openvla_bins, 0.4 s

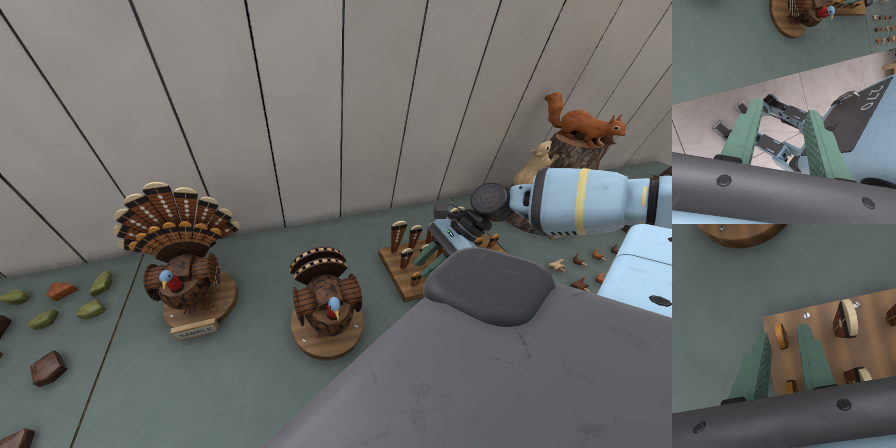R 210 104 621, -57 71 41, -27 -64 72, 25. L -355 167 68, 54 23 81, 84 -20 -50, 37. Base. Head -40 42. Camera 581, 0 -75 -66

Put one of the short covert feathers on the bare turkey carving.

121 137 134 128 128 128 57 128 128 128 128 128 128 87 128 128 128 128 128
